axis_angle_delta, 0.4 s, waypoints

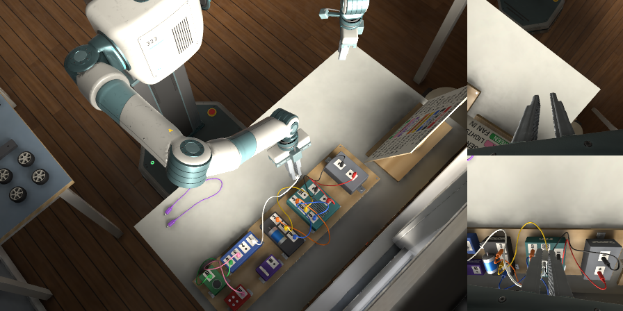R 609 59 145, 28 -5 -96, 16 99 0, 12. L 426 475 212, 0 0 -100, -71 71 0, 21. Base. Camera 937 -375 1589, -33 21 -92, 68 73 -7

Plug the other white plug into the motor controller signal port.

right position: 4.3 -0.2 -4.3; rotation: -0.07 -0.90 0.44 20.2; gripper: 0.0
left position: 0.1 0.0 0.0; rotation: 0.94 0.30 0.18 0.3
base: 0.0 0.0 0.0
